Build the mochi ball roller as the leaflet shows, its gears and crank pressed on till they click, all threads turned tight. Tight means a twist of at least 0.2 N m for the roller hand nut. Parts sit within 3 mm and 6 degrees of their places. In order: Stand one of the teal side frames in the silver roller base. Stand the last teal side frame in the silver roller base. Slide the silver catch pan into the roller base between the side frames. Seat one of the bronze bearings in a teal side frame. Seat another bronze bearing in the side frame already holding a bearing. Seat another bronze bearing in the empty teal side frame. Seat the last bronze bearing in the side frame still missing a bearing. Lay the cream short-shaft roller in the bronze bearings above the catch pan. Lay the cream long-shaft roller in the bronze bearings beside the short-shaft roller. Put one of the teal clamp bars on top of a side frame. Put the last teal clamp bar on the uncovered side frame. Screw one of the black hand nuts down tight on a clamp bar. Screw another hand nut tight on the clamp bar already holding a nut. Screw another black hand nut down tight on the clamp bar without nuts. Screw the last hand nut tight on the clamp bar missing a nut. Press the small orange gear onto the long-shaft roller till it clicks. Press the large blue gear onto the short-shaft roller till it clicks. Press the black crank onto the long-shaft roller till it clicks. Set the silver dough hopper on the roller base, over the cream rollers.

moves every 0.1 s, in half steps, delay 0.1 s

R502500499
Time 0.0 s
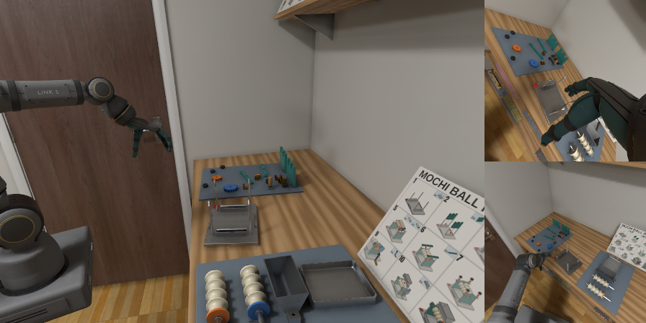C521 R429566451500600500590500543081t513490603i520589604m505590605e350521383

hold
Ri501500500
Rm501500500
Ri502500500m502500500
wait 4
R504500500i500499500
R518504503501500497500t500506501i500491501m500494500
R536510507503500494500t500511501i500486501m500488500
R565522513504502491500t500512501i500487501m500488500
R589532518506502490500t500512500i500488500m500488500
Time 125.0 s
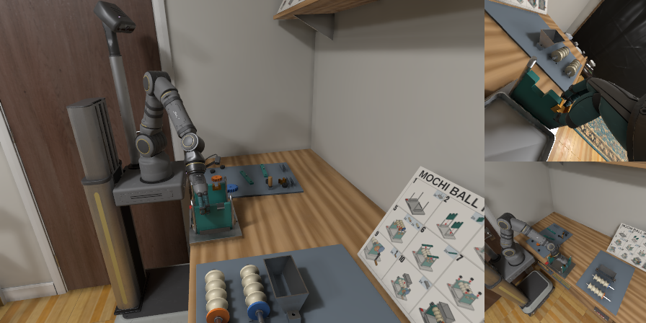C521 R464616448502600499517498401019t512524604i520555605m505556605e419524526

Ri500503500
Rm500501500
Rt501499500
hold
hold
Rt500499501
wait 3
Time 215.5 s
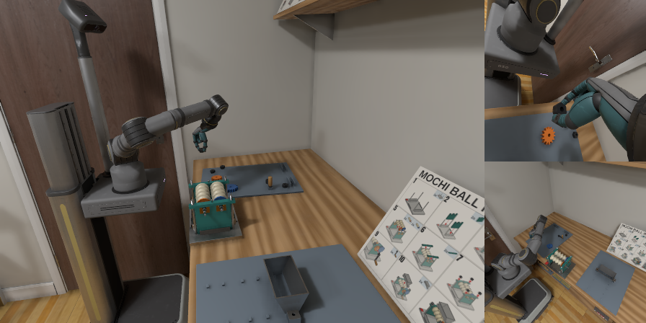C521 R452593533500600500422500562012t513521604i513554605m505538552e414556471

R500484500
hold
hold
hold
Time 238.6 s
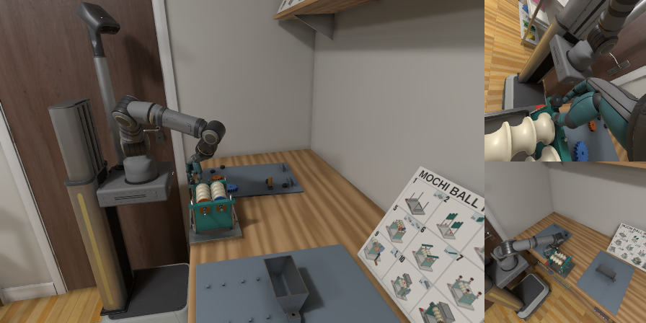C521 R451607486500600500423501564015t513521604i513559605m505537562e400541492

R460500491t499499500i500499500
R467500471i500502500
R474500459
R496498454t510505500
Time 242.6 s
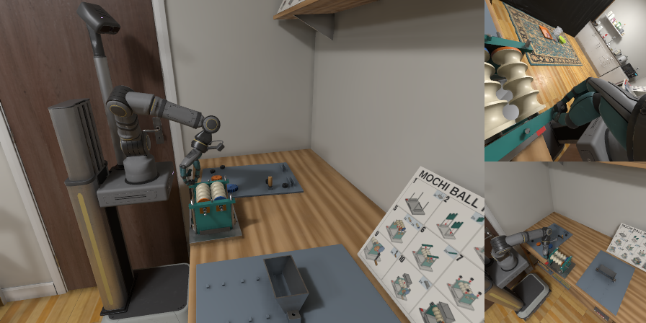C521 R449607483500600500418500443009t513525604i513555605m505537559e395535498

hold
Rm500500497
Rt505536481
R502500499500504500500
R502500499500522500500m500500498
R500500500500540500500
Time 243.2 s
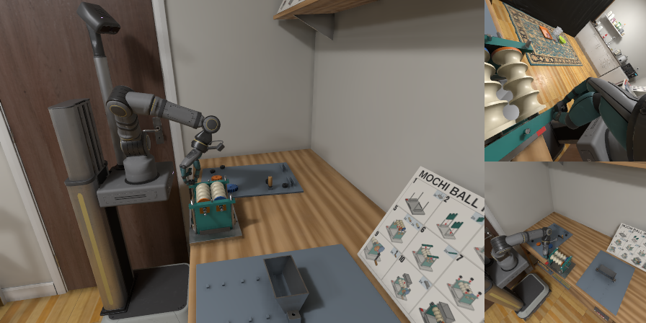C521 R449607483500600500417500444009t513525604i513555605m506537556e396535497

R501500502500552500500e519516485
R501500502500556500500m500501498
R501500502500554500500
R501500502500550500500
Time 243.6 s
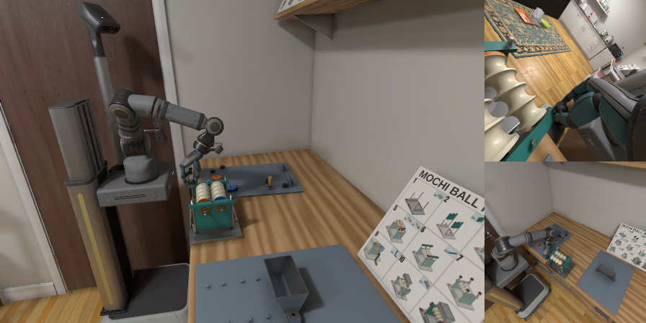C521 R449607483500600500404500473009t509525604i513555605m506537554e399538495

R499498503500544500500
R499498503502540499500t512536481
R500500504502536499500
R500500504502528499500
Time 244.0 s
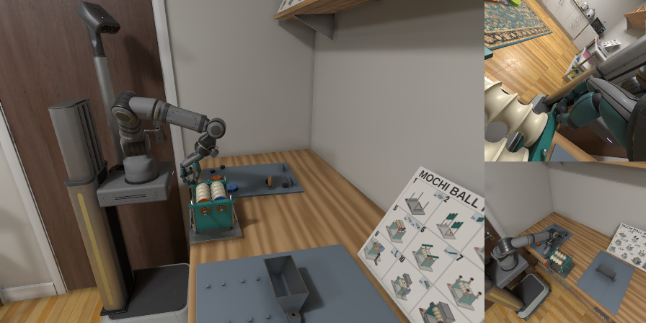C521 R449607483500600500400500500009t507525603i514555605m506538553e400540494

R502500503500518500500
R502498503t514536480i506465480
hold
hold
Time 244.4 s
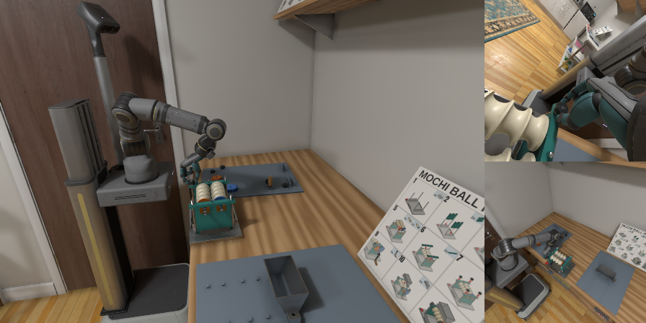C521 R449607483500600500401500510009t507525603i514555605m506538553e401540494

R502500503500510500500t515537480
R502500503500518500500
R502498503502520499500
R502498503502518499500t515537479
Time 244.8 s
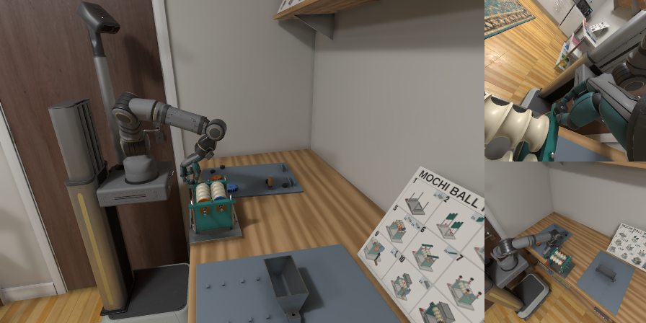C521 R449607483500600500402500518009t508525604i514555605m506538553e401540493

hold
R502500503500506500500
Rt516537479
hold
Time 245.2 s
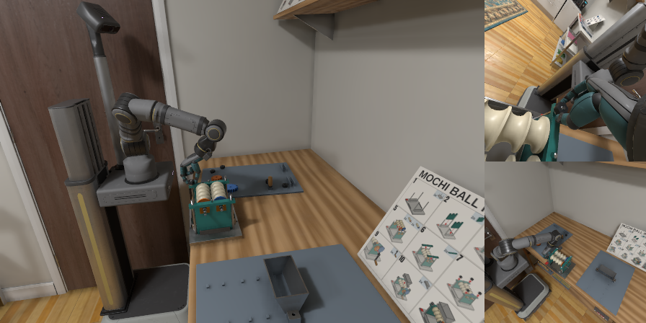C521 R449607483500600500403500522009t508525604i514555605m506538553e401541493

hold
Rt510521493i502480493
Rt499500500i500499500
Rt499499500i499501500
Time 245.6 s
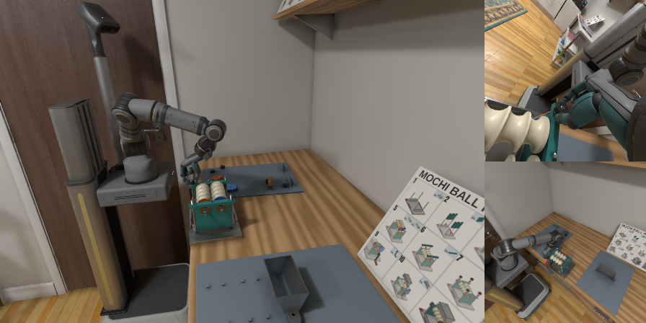C521 R449607483500600500403500522010t509524604i516556605m506538553e401541493

Rt499499500i499501500
Rt500499500i499501500
Rt500498500i500501500
Rt500497499i500502499
Ri500502499
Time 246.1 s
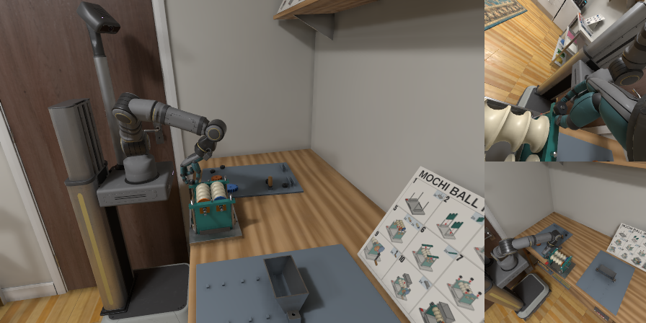C521 R449607483500600500403500523015t507521604i514559605m506538553e401541493

Ri500501500
Rt502497501m500499503
Rt504498501i499499500m500500505
Rt504499501m500500505
